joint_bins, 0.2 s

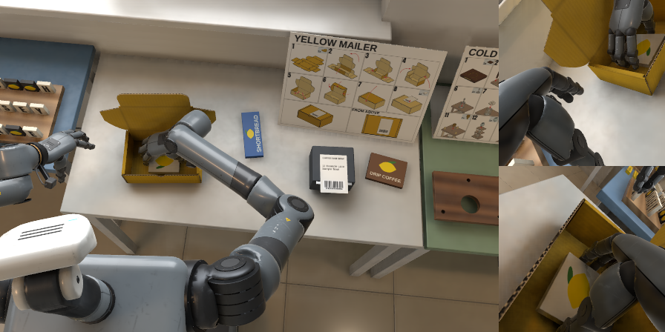R joints 37 32 -54 94 71 -58 -40, 506 10 20, 0 1 -100, 0 100 1, 89, tips 16 -6 123, 28 100 124, 6 100 125, -17 101 121. L joints 38 97 -74 137 33 -30 55, 452 231 126, -2 0 -100, -89 46 1, 96, tips 17 13 122, 29 -106 123, 6 -107 125, -18 -107 121. Torso joints 628. Base. Camera -21 -242 1298, 37 0 -93, 2 -100 1

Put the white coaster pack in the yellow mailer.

128 128 128 128 128 128 128 255 128 124 127 128 130 128 128 131 128 128 130 128 128 128 128 128 128 128 128 255 128 128 128 128 128 128 128 128 128 128 128 128 128 128 128 128
